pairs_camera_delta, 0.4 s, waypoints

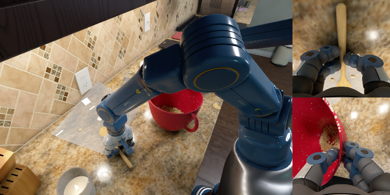R 191 -55 724, -52 69 51, 54 -20 82, 1, tips 0 -13 116, 15 11 120, -15 11 120. L -100 194 628, -1 75 66, -77 41 -49, 3, tips 0 15 107, 16 -12 110, -15 -11 107. Camera 1491, 1 -75 -66

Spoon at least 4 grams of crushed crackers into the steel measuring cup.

R: position x=+0 y=-1 z=+1 rotation rx=-0.1 ry=-0.1 rz=+0.0 grip=-1 thumb thumb_x=+0 thumb_y=+6 thumb_z=-4 index index_x=-1 index_y=-3 index_z=-1 middle middle_x=+0 middle_y=-2 middle_z=-1 | L: position x=+1 y=+2 z=+1 rotation rx=-0.1 ry=+0.0 rz=-0.1 grip=+16 thumb thumb_x=+0 thumb_y=+7 thumb_z=+1 index index_x=+0 index_y=-7 index_z=+0 middle middle_x=+0 middle_y=-8 middle_z=+2
